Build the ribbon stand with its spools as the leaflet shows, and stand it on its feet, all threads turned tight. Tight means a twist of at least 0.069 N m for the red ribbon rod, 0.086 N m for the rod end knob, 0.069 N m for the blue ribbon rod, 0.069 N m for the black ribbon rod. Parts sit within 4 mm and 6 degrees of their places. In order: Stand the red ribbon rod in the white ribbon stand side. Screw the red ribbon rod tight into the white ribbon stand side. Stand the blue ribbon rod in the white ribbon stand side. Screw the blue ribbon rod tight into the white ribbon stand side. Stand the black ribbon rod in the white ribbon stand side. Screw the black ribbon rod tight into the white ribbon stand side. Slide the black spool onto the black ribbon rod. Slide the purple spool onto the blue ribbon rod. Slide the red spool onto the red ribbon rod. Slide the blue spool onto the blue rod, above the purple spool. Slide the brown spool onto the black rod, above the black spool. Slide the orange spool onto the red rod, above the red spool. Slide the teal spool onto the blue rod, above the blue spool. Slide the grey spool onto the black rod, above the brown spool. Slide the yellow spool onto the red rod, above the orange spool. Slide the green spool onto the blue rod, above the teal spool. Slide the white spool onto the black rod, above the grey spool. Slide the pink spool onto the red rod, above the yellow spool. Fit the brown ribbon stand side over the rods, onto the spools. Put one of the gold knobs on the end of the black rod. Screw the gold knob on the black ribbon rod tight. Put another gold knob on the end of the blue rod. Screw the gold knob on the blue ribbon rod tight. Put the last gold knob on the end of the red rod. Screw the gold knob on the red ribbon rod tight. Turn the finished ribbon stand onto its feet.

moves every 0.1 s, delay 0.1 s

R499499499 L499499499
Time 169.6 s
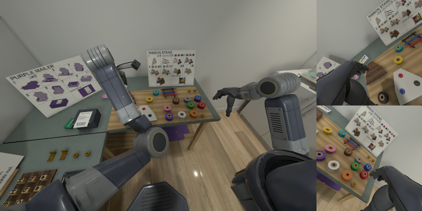C548 R583600338500600500485500599096t515488623i521606624m504606625r487607622l472604602e613601262 L459586353500600500514500401096t515512623i521394624m504394625r487393622l472396602e496585283

R499496499 L499497499
R499490499e500491501 L499490499e500491500
R499483499e499483499 L499483498e500483499
R499481498e499481499 L499481498e500481499
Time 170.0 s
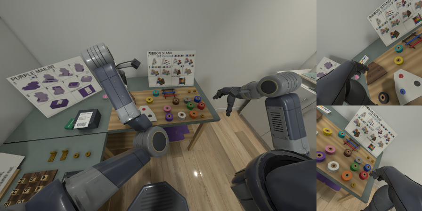C548 R583599338500600500485500599096t515488623i521606624m504606625r487607622l472604602e613602262 L459585353500600500514500401096t515512623i521394624m504394625r487393622l472396602e495586283

R499485498e499486499 L499486498e500487500
hold
hold
hold
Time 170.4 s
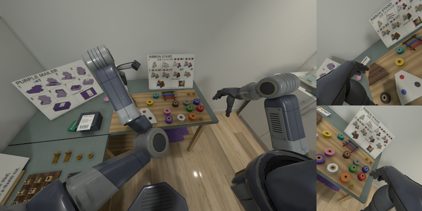C548 R583600338500600500485500599096t515488623i521606624m504606625r487607622l472604602e613601262 L459586353500600500514500401096t515512623i521394624m504394625r487393622l472396602e496585283

hold
hold
B501500500
B507498503
B519496508
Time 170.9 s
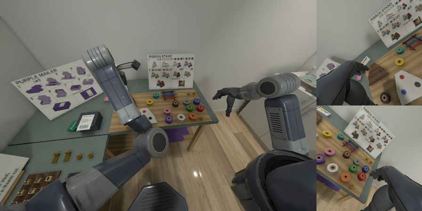C548 R583600338500600500485500599096t515488623i521606624m504606625r487607622l472604602e613601262 L459586353500600500514500401096t515512623i521394624m504394625r487393622l472396602e495585283

B531494514
B541492518
B546491520
B546491520
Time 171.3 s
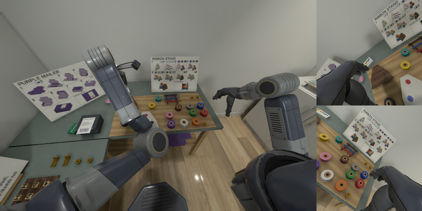C547 R583600339500600500485500599096t515488623i521606624m504606625r487607622l472604602e612601263 L459586354500600500514500401096t515512623i521394624m504394625r487393622l472396602e495585284

B541492518
B533493514
B522496509
hold
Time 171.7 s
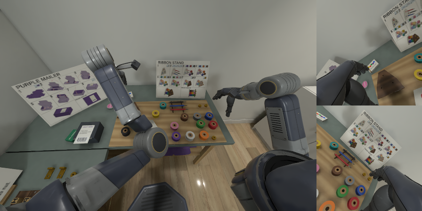C548 R583600337500600499485501599096t515488623i521606624m504606625r487607622l472604602e613601260 L459587353500600499514499401096t515512623i521394624m504394625r487393622l472396602e496585281

hold
hold
hold
hold
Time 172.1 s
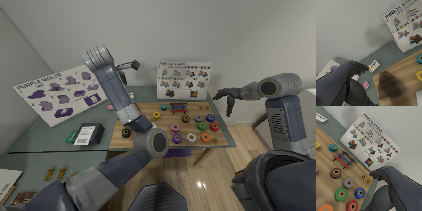C548 R583600338500600500485500599096t515488623i521606624m504606625r487607622l472604602e613601262 L459586353500600500514500401096t515512623i521394624m504394625r487393622l472396602e496585283

hold
hold
hold
hold
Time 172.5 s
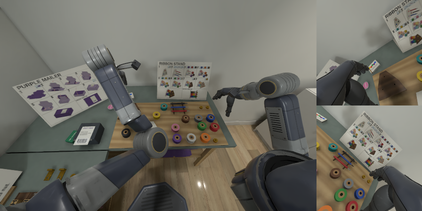C548 R583600338500600500485500599096t515488623i521606624m504606625r487607622l472604602e613601261 L459586353500600499514499401096t515512623i521394624m504394625r487393622l472396602e495585283

hold
hold
L498499500
L495496500502501500500
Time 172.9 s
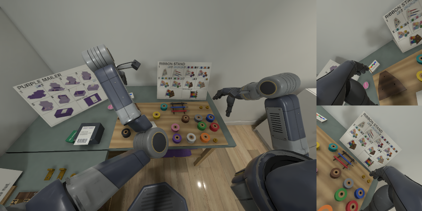C548 R583600338500600500485500599096t515488623i521606624m504606625r487607622l472604602e613601262 L459586353500600500514500401096t515512623i521394624m504394625r487393622l472396602e495585283

L492493501504502501500e493502505
L488489502505502501500e488504508
L484486503506503501500e485503511
L481482504508504503500e482503512
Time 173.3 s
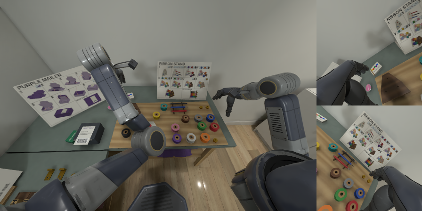C548 R583600338500600500485500599096t515488623i521606624m504606625r487607622l472604602e613601262 L457584354499600503512503401096t515512623i521394624m504394625r487393622l472396602e493586285

L479479504509505504500e479504513
L477476503510506505500e475505514
L475474502512508507500e471507514
L474471500512509509500e467506514
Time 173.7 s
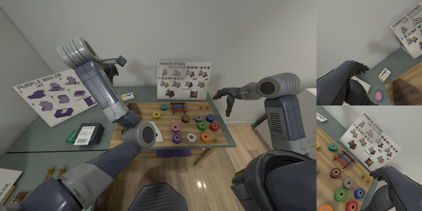C548 R583600338500600500485500599096t515488623i521606624m504606625r487607622l472604602e613601262 L448576357495599516505516401096t515512623i521394624m504394625r487393622l472396602e484588291

L474470497512510511500e464507513
L475471495512510514500e460508511
L476475494511511515500e456508509
L478479493509511515500e453508506
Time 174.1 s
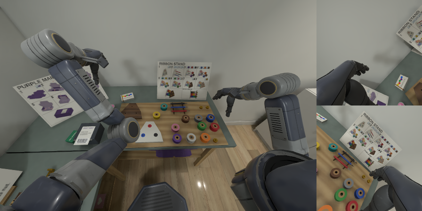C548 R583600338500600500485500599096t515488623i521606624m504606625r487607622l472604602e613601262 L437563358483592535487533407096t515512623i521394624m504394625r487393622l472396602e468590297

L480485491508511515500e451510501
L482492490505511514500e450512496
L483498489503511513500e449511492
L484503488500511512500e449510488
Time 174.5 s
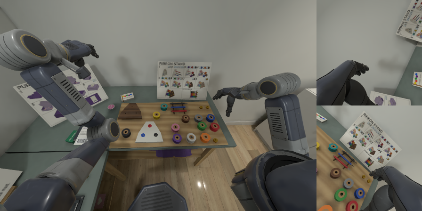C548 R583600338500600500485500599096t515488623i521606624m504606625r487607622l472604602e613601262 L427554355468580552461538417096t515512623i521394624m504394625r487393622l472396602e446595298

L484508488498509511500e450509484
L483513489496506508500e451509480
L481517489495504505500e453508476
L480521488493502502500e456506473
